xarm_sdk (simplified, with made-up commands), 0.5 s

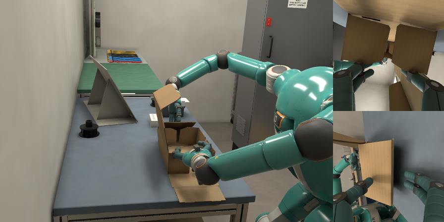R 521 -199 66, -2 83 -56, 9 -56 -83, 66, tips 0 -42 142, 12 41 143, -12 41 143. L 511 91 92, 7 -99 -15, 99 9 -13, 61, tips 0 37 144, 12 -42 147, -12 -40 146. Base. Camera 696 1137 566, -9 -95 -31, -100 8 5
right.set_servo_cartesian([520.5, -198.9, 66.3, -124.1, -3.6, 3.7])
right.set_gripper_position(443)
right.move_thumb(0.0, -41.8, 141.9)
right.move_index(11.5, 41.1, 142.9)
right.move_middle(-11.5, 41.0, 143.0)
left.set_servo_cartesian([510.7, 91.3, 92.0, -140.1, 78.5, 134.3])
left.set_gripper_position(408)
left.move_thumb(0.0, 36.9, 144.1)
left.move_index(11.5, -41.8, 146.6)
left.move_middle(-11.5, -39.8, 145.9)
base.move(0.0, 0.0, 0.0)

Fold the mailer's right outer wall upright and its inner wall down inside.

right.set_servo_cartesian([518.7, -171.8, 65.3, -125.9, -4.9, 3.8])
right.set_gripper_position(441)
right.move_thumb(0.0, -42.4, 141.3)
right.move_index(11.5, 41.4, 143.5)
right.move_middle(-11.5, 40.9, 143.1)
left.set_servo_cartesian([511.3, 92.1, 82.1, -136.9, 77.8, 137.4])
left.set_gripper_position(422)
left.move_thumb(0.0, 40.4, 144.5)
left.move_index(11.5, -40.3, 146.7)
left.move_middle(-11.5, -39.9, 145.9)
base.move(0.0, -0.1, 0.0)
